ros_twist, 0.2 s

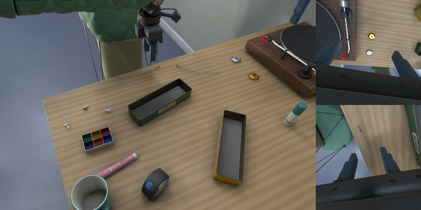R 445 9 94, 0 0 -100, 100 5 0, 50. L 645 421 278, 0 0 -100, 0 -100 0, 110. Camera 1044 -185 576, -59 23 -78, 33 94 3

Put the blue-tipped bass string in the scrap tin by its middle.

right_twist: {linear: {x: 0.000, y: -0.056, z: -0.050}, angular: {x: 0.00, y: 0.00, z: 0.00}}
right_gripper: {position: 0.016}
left_twist: {linear: {x: 0.000, y: 0.000, z: 0.000}, angular: {x: 0.00, y: 0.00, z: 0.00}}
left_gripper: {position: 0.110}
